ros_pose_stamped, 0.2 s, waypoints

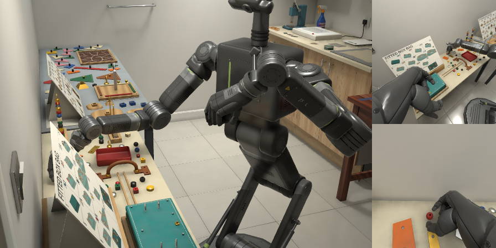R 653 -377 25, 30 25 -92, 64 -77 0, 18, tips 15 23 125, 15 69 126, 6 43 74, -10 40 66, -21 39 60. L 431 203 374, -27 -28 -92, -76 65 2, 29, tips 15 -16 124, 15 -78 125, 6 -44 74, -10 -41 66, -22 -39 59. Base. Camera 1232 872 826, -64 -65 -41, -71 70 1
right_pose: {position: {x: 0.6527, y: -0.3771, z: 0.0248}, orientation: {x: -0.923, y: -0.331, z: -0.185, w: 0.068}}
right_gripper: {position: 0.0184}
right_thumb: {thumb_x: 0.0149, thumb_y: 0.0225, thumb_z: 0.1245}
right_index: {index_x: 0.0149, index_y: 0.0685, index_z: 0.1260}
right_middle: {middle_x: 0.0060, middle_y: 0.0434, middle_z: 0.0741}
right_ring: {ring_x: -0.0096, ring_y: 0.0398, ring_z: 0.0658}
right_little: {little_x: -0.0214, little_y: 0.0391, little_z: 0.0595}
left_pose: {position: {x: 0.4309, y: 0.2027, z: 0.3745}, orientation: {x: 0.410, y: -0.890, z: 0.072, w: 0.187}}
left_gripper: {position: 0.0293}
left_thumb: {thumb_x: 0.0150, thumb_y: -0.0163, thumb_z: 0.1244}
left_index: {index_x: 0.0149, index_y: -0.0776, index_z: 0.1253}
left_middle: {middle_x: 0.0062, middle_y: -0.0436, middle_z: 0.0741}
left_ring: {ring_x: -0.0100, ring_y: -0.0407, ring_z: 0.0656}
left_little: {little_x: -0.0217, little_y: -0.0386, little_z: 0.0593}
base: {forward: 0.0000, left: 0.0000, turn_left: 0.000}

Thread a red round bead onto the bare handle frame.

right_pose: {position: {x: 0.6559, y: -0.3741, z: 0.0175}, orientation: {x: -0.922, y: -0.333, z: -0.186, w: 0.069}}
right_gripper: {position: 0.0116}
right_thumb: {thumb_x: 0.0149, thumb_y: 0.0270, thumb_z: 0.1245}
right_index: {index_x: 0.0155, index_y: 0.0611, index_z: 0.1259}
right_middle: {middle_x: 0.0067, middle_y: 0.0435, middle_z: 0.0727}
right_ring: {ring_x: -0.0097, ring_y: 0.0402, ring_z: 0.0652}
right_little: {little_x: -0.0208, little_y: 0.0391, little_z: 0.0590}
left_pose: {position: {x: 0.4305, y: 0.2019, z: 0.3748}, orientation: {x: 0.405, y: -0.892, z: 0.068, w: 0.189}}
left_gripper: {position: 0.0295}
left_thumb: {thumb_x: 0.0151, thumb_y: -0.0159, thumb_z: 0.1244}
left_index: {index_x: 0.0150, index_y: -0.0775, index_z: 0.1253}
left_middle: {middle_x: 0.0058, middle_y: -0.0435, middle_z: 0.0727}
left_ring: {ring_x: -0.0100, ring_y: -0.0406, ring_z: 0.0652}
left_little: {little_x: -0.0215, little_y: -0.0386, little_z: 0.0593}
base: {forward: 0.0000, left: -0.0005, turn_left: 0.000}
